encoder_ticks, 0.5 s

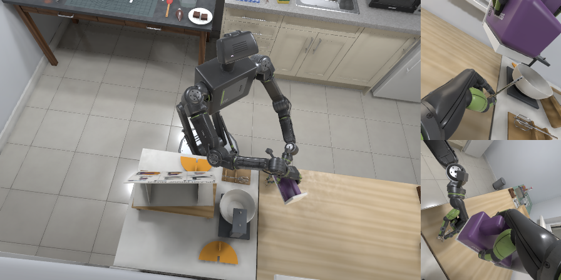R joints 66 9 -39 70 58 -83 -38, 612 -16 1034, 22 -7 -97, 27 96 -1, 69, tips 16 3 124, 21 88 126, 5 88 125, -12 88 121, -27 86 109. L joints 35 21 -43 74 88 -37 18, 551 -16 870, -19 -87 -45, -98 19 4, 0, tips 13 -37 124, 16 -55 125, 7 -45 63, -10 -43 56, -22 -41 51. Torso joints 452. Base. Camera 698 -662 2295, -34 32 -89, 57 82 8
2803,2151,1602,2845,2708,1108,1612,69,16,3,124,21,88,126,5,88,125,-12,88,121,-27,86,109,2441,2283,1563,2887,3044,1624,2248,0,13,-37,124,16,-55,125,7,-45,63,-10,-43,56,-22,-41,51,452,0,0,2048

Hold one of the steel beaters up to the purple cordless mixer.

2767,2162,1593,2925,2693,1098,1659,55,17,55,112,20,59,122,5,72,123,-12,81,121,-28,83,110,2457,2291,1538,2893,2986,1618,2376,0,20,-65,112,22,-30,112,7,-45,63,-11,-43,56,-22,-41,51,452,0,0,2048
